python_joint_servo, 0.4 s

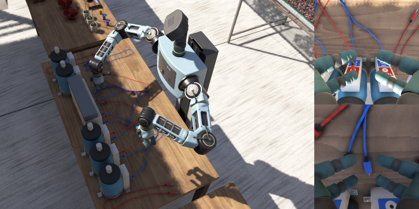R joints 48 65 -68 103 -110 78 129, 435 -318 32, 0 0 -100, 3 100 0, 26, tips 19 -21 109, 19 21 110, -19 21 109, -19 -21 109. L joints 55 71 -42 125 -90 108 139, 382 289 243, 0 0 -100, 0 100 0, 26, tips 19 21 109, 19 -21 109, -19 -21 109, -19 21 109. Torso joints 724. Base. Camera 748 1001 1626, -30 -52 -80, -89 45 5
right.servo_j([0.843, 1.136, -1.193, 1.799, -1.927, 1.353, 2.250])
right.gripper.move(0.026)
right.move_thumb(0.019, -0.021, 0.109)
right.move_index(0.019, 0.021, 0.110)
right.move_middle(-0.019, 0.021, 0.109)
right.move_ring(-0.019, -0.021, 0.109)
left.servo_j([0.968, 1.247, -0.736, 2.183, -1.576, 1.880, 2.427])
left.gripper.move(0.026)
left.move_thumb(0.019, 0.021, 0.109)
left.move_index(0.019, -0.021, 0.109)
left.move_middle(-0.019, -0.021, 0.109)
left.move_ring(-0.019, 0.021, 0.109)
torso.move(0.724)
base.move(0.000, 0.000, 0.000)

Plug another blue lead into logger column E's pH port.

right.servo_j([0.797, 1.090, -1.233, 1.722, -1.972, 1.273, 2.102])
right.gripper.move(0.017)
right.move_thumb(0.019, -0.019, 0.109)
right.move_index(0.019, 0.019, 0.109)
right.move_middle(-0.019, 0.019, 0.109)
right.move_ring(-0.019, -0.019, 0.109)
left.move_index(0.019, -0.022, 0.109)
